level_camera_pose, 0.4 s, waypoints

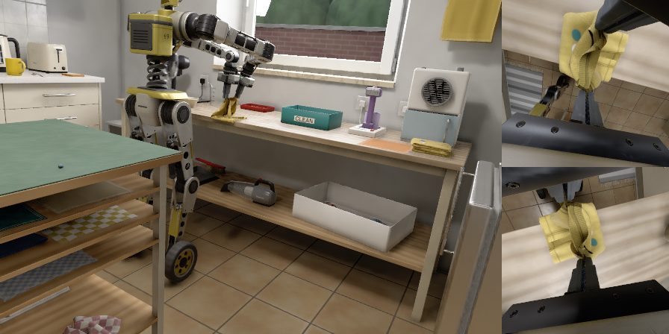R -58 213 2157, -29 95 10, -78 -30 55, 3. L -120 211 2062, -9 100 2, 84 9 -53, 3. Base. Camera 1121, 2 28 96, 100 -8 0
R485553789471595510422470555003 L470553766491600502584509447003 B500500500

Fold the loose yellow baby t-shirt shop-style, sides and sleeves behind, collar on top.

R486553789470595511422469554001 L470553766491600502584509447000
